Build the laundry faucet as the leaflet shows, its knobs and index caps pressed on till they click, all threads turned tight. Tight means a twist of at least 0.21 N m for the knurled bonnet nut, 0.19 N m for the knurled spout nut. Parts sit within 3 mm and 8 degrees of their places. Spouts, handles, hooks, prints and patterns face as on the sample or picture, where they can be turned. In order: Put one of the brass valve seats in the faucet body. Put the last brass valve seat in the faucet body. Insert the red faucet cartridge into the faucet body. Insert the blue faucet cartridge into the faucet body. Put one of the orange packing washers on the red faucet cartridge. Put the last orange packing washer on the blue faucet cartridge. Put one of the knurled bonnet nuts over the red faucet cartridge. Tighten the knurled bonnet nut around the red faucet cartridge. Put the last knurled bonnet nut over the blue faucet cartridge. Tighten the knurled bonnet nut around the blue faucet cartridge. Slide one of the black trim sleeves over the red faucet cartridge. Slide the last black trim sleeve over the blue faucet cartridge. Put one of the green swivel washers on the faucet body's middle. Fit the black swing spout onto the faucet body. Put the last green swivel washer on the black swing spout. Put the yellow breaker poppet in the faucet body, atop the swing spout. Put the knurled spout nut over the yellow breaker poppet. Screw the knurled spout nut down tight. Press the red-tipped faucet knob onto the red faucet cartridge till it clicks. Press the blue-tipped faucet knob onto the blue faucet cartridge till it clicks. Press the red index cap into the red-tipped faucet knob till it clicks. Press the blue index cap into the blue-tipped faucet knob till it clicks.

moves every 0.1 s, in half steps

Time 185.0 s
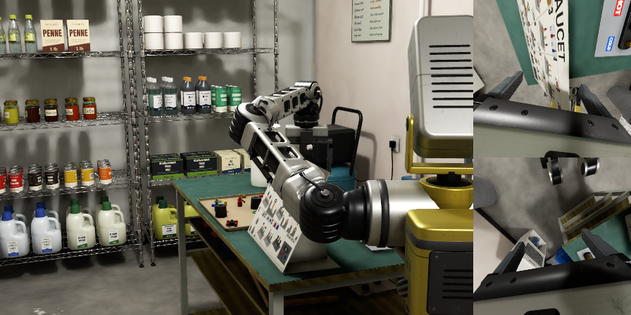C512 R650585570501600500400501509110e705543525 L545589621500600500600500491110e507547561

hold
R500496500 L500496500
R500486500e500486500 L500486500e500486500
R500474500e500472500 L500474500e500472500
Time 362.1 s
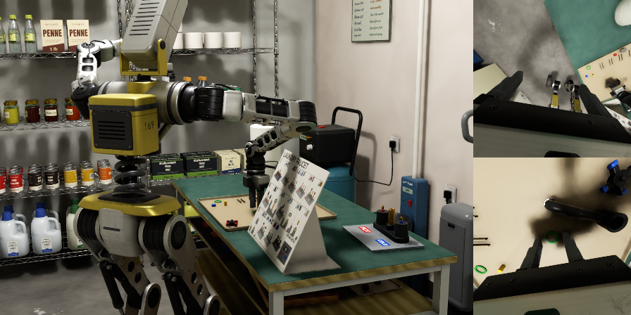C512 R514646731501600500549500413041e549557677 L421551806500600500591500459110e365509762

R500508500
R500516500
R500516500
R500512500
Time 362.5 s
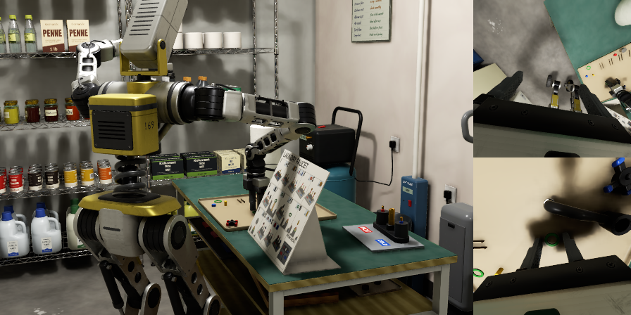C512 R514649731501600500549500413041e548558677 L421551807500600500591500459110e365509762

hold
hold
R500502500498500501460
hold
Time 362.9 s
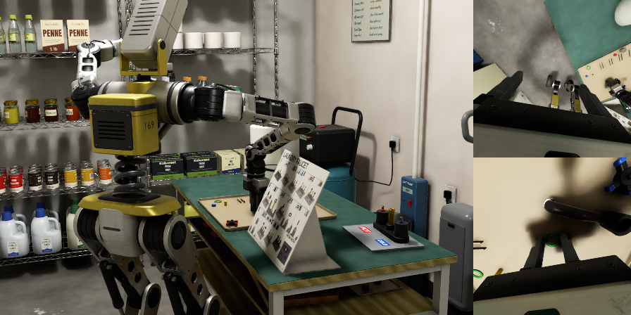C512 R514649731500600500549500413027e548559678 L421551806500600500591500459110e365509762

hold
hold
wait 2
R499488498500500500500e503486498
R501472497
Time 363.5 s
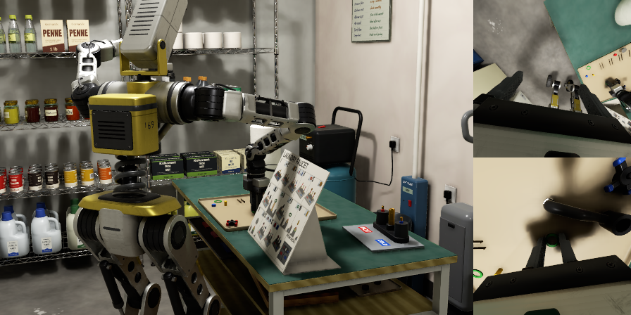C512 R514648730500600500549500413027e548558678 L421551807500600500591500459110e365508762

R511452495
R522440486
R543438471
R564444459
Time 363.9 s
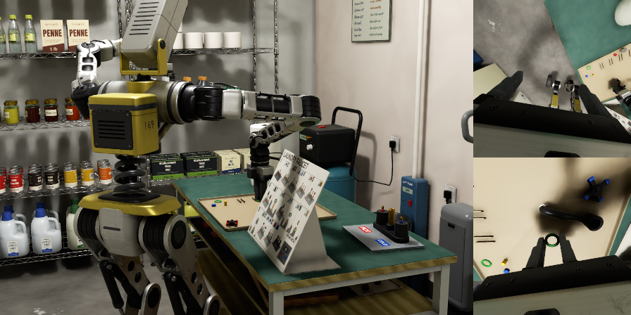C512 R519636727500600500549500413027e552551670 L421551807500600500591500459110e365508762

R576454449
R580462447
R582470446
R583474445
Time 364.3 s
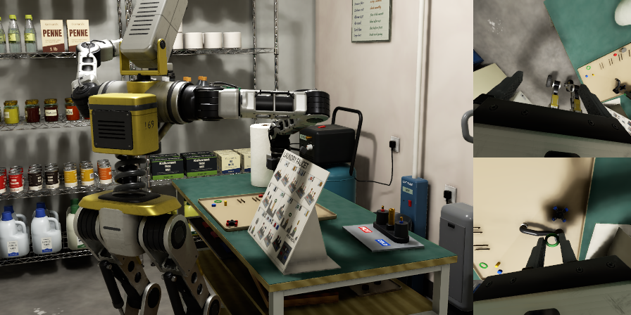C512 R537627716500600500550500413027e555547651 L421551806500600500591500459110e365508762

R584476442
R584480442
R583482445
R582482443
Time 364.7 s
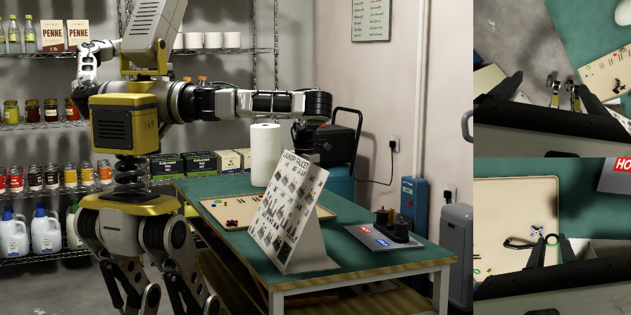C512 R556623703500600500549500413027e554545635 L421551806500600500591500459110e365508762

R584484442
R586486441
R585488439
R583490440
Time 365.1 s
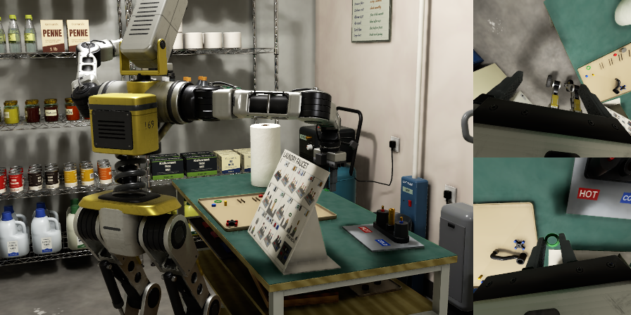C512 R575619690500600500549500413027e551544625 L421551806500600500591500459110e365508762

R584492442
R586494441
R585496439
R583498440
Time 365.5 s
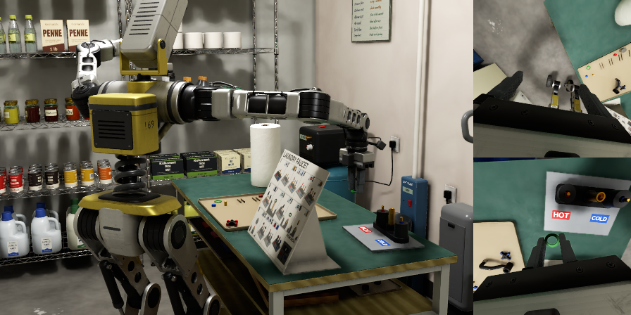C512 R593618677499600500549500413027e550544623 L421551806500600500591500459110e365508762

R583504440
R581508441
R569516448
R557524458e512504535
